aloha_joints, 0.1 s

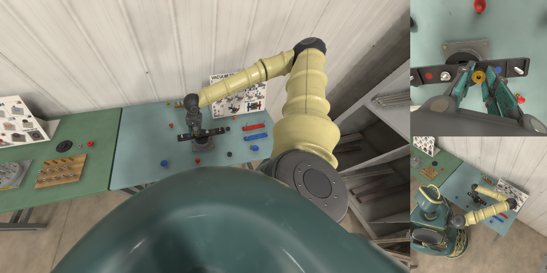R joints 98 60 59 129 78 69 113, 544 -249 123, 0 0 -100, 68 74 0, 26. Torso joints 822. Base. Head -33 57. Camera 110 -39 798, 46 -30 -84, -54 -84 0
[1.714, 1.048, 1.035, 2.250, 1.361, 1.203, 1.965, 0.23, 0.822, 0.000, 0.000, 0.000, -0.573, 0.988]

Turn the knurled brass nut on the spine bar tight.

[1.669, 1.054, 1.077, 2.244, 1.347, 1.219, 2.178, 0.00, 0.827, 0.000, 0.000, 0.000, -0.572, 0.988]
